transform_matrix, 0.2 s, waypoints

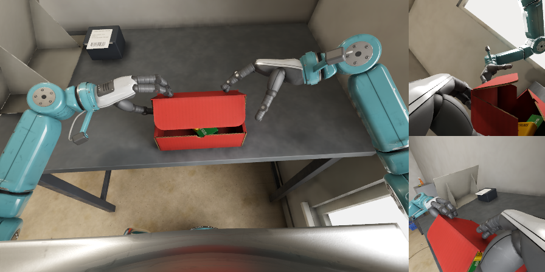R 423 -102 1023, -47 67 -58, 84 55 -5, 96, tips 15 -11 123, 22 105 125, 4 104 126. L 453 99 990, 20 -72 -67, -12 66 -74, 62, tips 16 -9 124, 21 -88 126, 4 -84 125. Base. Camera 127 -3 1369, 50 -2 -86, -4 -100 0
right matrix: -0.283 0.837 -0.469 0.423 0.507 0.545 0.668 -0.102 0.815 -0.049 -0.578 1.023; gripper: 0.096; thumb: 0.015 -0.011 0.123; index: 0.022 0.105 0.125; middle: 0.004 0.104 0.126
left matrix: -0.972 -0.123 0.202 0.453 -0.232 0.656 -0.718 0.099 -0.045 -0.745 -0.666 0.990; gripper: 0.062; thumb: 0.016 -0.009 0.124; index: 0.021 -0.088 0.126; middle: 0.004 -0.084 0.125
base: 0.000 0.000 0.000

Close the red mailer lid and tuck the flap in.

right matrix: -0.279 0.838 -0.469 0.422 0.505 0.543 0.671 -0.103 0.817 -0.050 -0.575 1.023; middle: 0.004 0.105 0.126
left matrix: -0.972 -0.121 0.202 0.452 -0.231 0.657 -0.717 0.099 -0.046 -0.744 -0.667 0.990; gripper: 0.063; index: 0.022 -0.087 0.126; middle: 0.004 -0.085 0.126
